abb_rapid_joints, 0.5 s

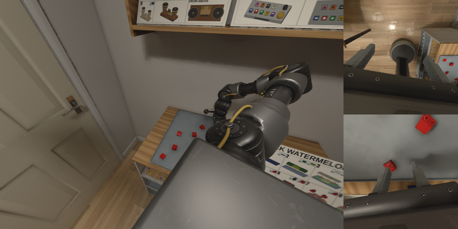R joints 63 109 -99 105 -54 0 59, 167 -674 90, 0 0 -100, 44 -90 0, 46. L joints 137 6 -134 67 -79 56 138, 585 186 483, 0 0 -100, 0 -100 0, 110. Torso joints 808. Base. Head -54 41. Camera 99 -68 692, 44 -61 -66, -81 -58 0
T_ROB_R: MoveAbsJ [63.1,109.2,-99.4,105.2,-54.2,-0.4,59.3], vmax, fine, tool0;
T_ROB_R: g_MoveTo 46.3;
T_ROB_L: MoveAbsJ [136.7,5.9,-133.6,67.5,-78.8,56.0,138.4], vmax, fine, tool0;
T_ROB_L: g_MoveTo 110.0;
Set_torso [808.1];
Set_base [0.0,0.0,0.0];
Set_head [-54.4,41.3];

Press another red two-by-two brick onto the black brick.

T_ROB_R: MoveAbsJ [62.4,93.8,-95.9,105.6,-57.0,-6.8,68.7], vmax, fine, tool0;
T_ROB_L: MoveAbsJ [136.8,6.0,-133.4,67.8,-78.8,55.9,138.6], vmax, fine, tool0;
Set_head [-54.3,41.3];
